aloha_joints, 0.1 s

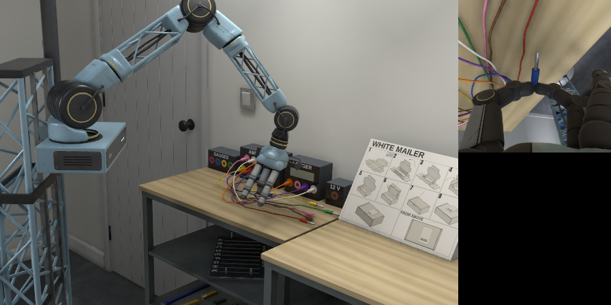R joints -35 53 -28 99 31 53 101, 647 168 77, -28 -3 -96, -33 -94 12, 0, tips 0 -12 158, 30 112 167, 0 9 160, -30 115 165. Torso joints 656. Base. Camera 548 -1797 757, -1 97 -26, 100 1 1
[-0.607, 0.922, -0.484, 1.727, 0.537, 0.929, 1.764, 0.00, 0.000, -0.012, 0.158, 0.030, 0.112, 0.167, 0.000, 0.009, 0.160, -0.030, 0.115, 0.165, 0.656, 0.000, 0.000, 0.000]

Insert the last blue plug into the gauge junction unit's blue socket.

[-0.660, 0.837, -0.459, 1.901, 0.509, 0.813, 1.669, 0.00, 0.000, -0.004, 0.153, 0.030, 0.108, 0.169, 0.000, -0.005, 0.152, -0.030, 0.112, 0.167, 0.656, 0.000, 0.000, 0.000]
